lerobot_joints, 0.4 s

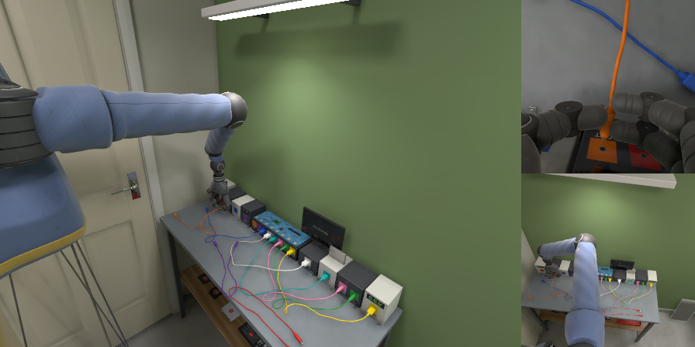R joints 88 1 -127 72 -53 6 75, 825 81 43, 3 -1 -100, 1 100 -1, 1, tips 0 -12 159, 15 12 160, -15 12 160. Torso joints 891. Base. Camera 37 -882 814, 69 60 -41, 66 -75 1
{"j1.pos": 87.5, "j2.pos": 1.4, "j3.pos": -127.3, "j4.pos": 71.7, "j5.pos": -53.4, "j6.pos": 6.3, "j7.pos": 74.5, "grip.pos": 1, "thumb_x.pos": 0.0, "thumb_y.pos": -11.8, "thumb_z.pos": 158.7, "index_x.pos": 15.2, "index_y.pos": 12.0, "index_z.pos": 160.1, "middle_x.pos": -15.2, "middle_y.pos": 12.3, "middle_z.pos": 160.3, "t1.pos": 890.6, "forward.pos": 0.0, "left.pos": 0.0, "turn_left.pos": 0.0}

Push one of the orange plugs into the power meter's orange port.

{"j1.pos": 87.7, "j2.pos": 1.2, "j3.pos": -127.7, "j4.pos": 72.0, "j5.pos": -52.7, "j6.pos": 3.8, "j7.pos": 74.3, "grip.pos": 0, "thumb_x.pos": 0.0, "thumb_y.pos": 3.3, "thumb_z.pos": 148.5, "index_x.pos": 15.2, "index_y.pos": -0.1, "index_z.pos": 152.9, "middle_x.pos": -15.2, "middle_y.pos": -0.6, "middle_z.pos": 153.2, "t1.pos": 890.6, "forward.pos": 0.0, "left.pos": 0.0, "turn_left.pos": 0.0}
